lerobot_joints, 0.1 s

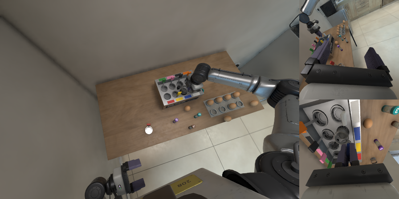R joints 41 64 -69 103 64 -71 -46, 428 -384 208, 1 0 -100, -100 7 -1, 8. L joints -45 3 -2 139 81 -92 60, 112 64 311, -8 -98 -18, -82 16 -54, 94. Torso joints 559. Base. Camera 211 -20 901, 32 -12 -94, -36 -93 0
{"right_j1.pos": 40.9, "right_j2.pos": 63.5, "right_j3.pos": -69.4, "right_j4.pos": 102.7, "right_j5.pos": 63.6, "right_j6.pos": -71.2, "right_j7.pos": -46.3, "right_grip.pos": 9, "left_j1.pos": -44.8, "left_j2.pos": 3.0, "left_j3.pos": -1.7, "left_j4.pos": 139.0, "left_j5.pos": 80.8, "left_j6.pos": -91.8, "left_j7.pos": 60.3, "left_grip.pos": 100, "t1.pos": 559.1, "forward.pos": 0.0, "left.pos": 0.0, "turn_left.pos": 0.0}

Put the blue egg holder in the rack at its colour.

{"right_j1.pos": 40.2, "right_j2.pos": 62.5, "right_j3.pos": -69.8, "right_j4.pos": 101.1, "right_j5.pos": 63.0, "right_j6.pos": -70.4, "right_j7.pos": -46.6, "right_grip.pos": 0, "left_j1.pos": -44.8, "left_j2.pos": 3.0, "left_j3.pos": -1.6, "left_j4.pos": 139.0, "left_j5.pos": 80.9, "left_j6.pos": -91.8, "left_j7.pos": 60.3, "left_grip.pos": 100, "t1.pos": 559.1, "forward.pos": 0.0, "left.pos": 0.0, "turn_left.pos": 0.0}
